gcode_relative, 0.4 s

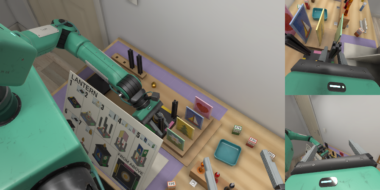R 393 -330 472, 47 88 -7, 88 -47 1, 110. L 435 -31 74, 19 -71 -68, -96 -27 0, 32. Camera 145 -396 1035, 28 47 -84, 82 -57 -5

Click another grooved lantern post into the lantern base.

T2 G91 G1 X-9.5 Y36.2 Z13.9
